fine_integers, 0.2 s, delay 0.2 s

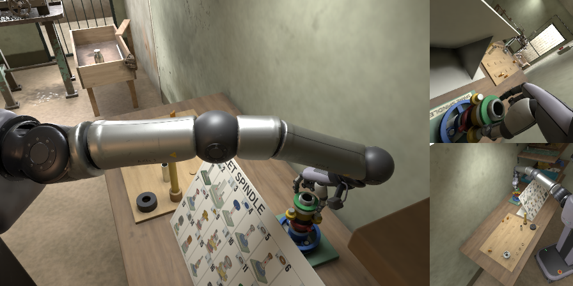R 242 -630 171, 0 3 -100, 68 73 2, 37, tips 13 5 105, 13 72 106, 5 37 53, -8 37 46. Base. Camera -279 -522 730, 76 17 -62, 21 -98 -1
24205,-62976,17086,-11415,-29195,-423,3750,1312,485,10480,1328,7245,10583,515,3744,5310,-839,3655,4641,0,0,0

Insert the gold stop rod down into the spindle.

24220,-62988,20912,-11413,-29201,-427,4886,1307,-246,10479,1326,8077,10583,515,3694,5760,-838,3393,5218,-5,1,-2
